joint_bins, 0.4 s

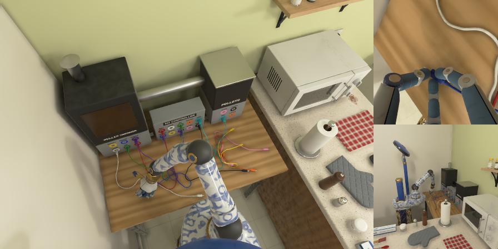R joints -3 46 34 116 11 19 93, 375 320 39, -14 44 -89, 22 -86 -46, 11, tips 0 -18 146, 11 1 147, -11 2 147. Torso joints 588. Base. Camera 9 180 1335, 47 -15 -87, -32 -95 -1

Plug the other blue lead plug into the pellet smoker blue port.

104 124 113 138 149 92 159 0 128 128 128 128 128 128 128 128 128 128 128 128 128
